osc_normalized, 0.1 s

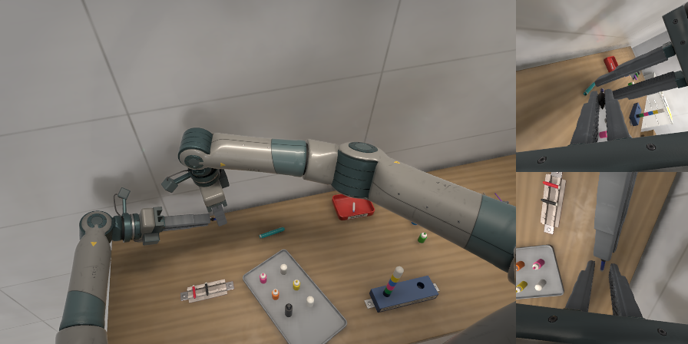R 659 132 134, -1 -7 -100, 100 -9 0, 24. L 663 174 137, -8 -93 -36, -37 -30 88, 11. Base. Camera 108 246 928, 61 -26 -75, -43 -90 -4

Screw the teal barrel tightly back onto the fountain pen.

[-0.002, -0.009, -0.002, 0.000, 0.000, 0.000, 0.43, 0.000, 0.000, 0.000, 0.000, 0.000, 0.000, 1.00, 0.000, 0.000, 0.000]
